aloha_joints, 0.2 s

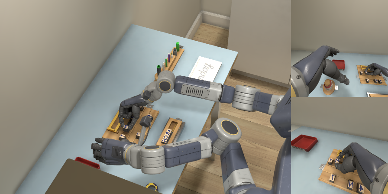R joints 18 60 -50 54 64 -54 21, 685 -38 54, -7 57 -82, 99 13 0, 5, tips 15 32 124, 16 60 125, 6 43 72, -10 40 63, -21 39 57. L joints -45 87 62 109 -43 -92 -10, 559 174 291, 39 -51 -77, -87 -47 -13, 96, tips 15 12 123, 21 -106 124, 4 -106 125, -13 -107 122, -28 -104 102. Torso joints 495. Camera -46 810 1545, 38 -52 -77, -84 -53 -6
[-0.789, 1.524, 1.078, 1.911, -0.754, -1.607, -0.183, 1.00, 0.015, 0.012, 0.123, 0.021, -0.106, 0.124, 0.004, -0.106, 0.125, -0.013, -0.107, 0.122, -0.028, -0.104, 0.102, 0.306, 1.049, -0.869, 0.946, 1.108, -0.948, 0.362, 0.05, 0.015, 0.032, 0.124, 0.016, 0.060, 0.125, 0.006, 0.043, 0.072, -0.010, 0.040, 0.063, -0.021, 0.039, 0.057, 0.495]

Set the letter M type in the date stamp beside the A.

[-0.790, 1.524, 1.078, 1.912, -0.754, -1.607, -0.183, 1.00, 0.015, 0.012, 0.123, 0.021, -0.106, 0.124, 0.004, -0.106, 0.125, -0.013, -0.107, 0.122, -0.028, -0.104, 0.102, 0.387, 1.046, -0.899, 1.095, 1.086, -0.996, 0.438, 0.00, 0.016, 0.042, 0.121, 0.017, 0.050, 0.122, 0.006, 0.043, 0.068, -0.010, 0.040, 0.060, -0.020, 0.039, 0.055, 0.495]
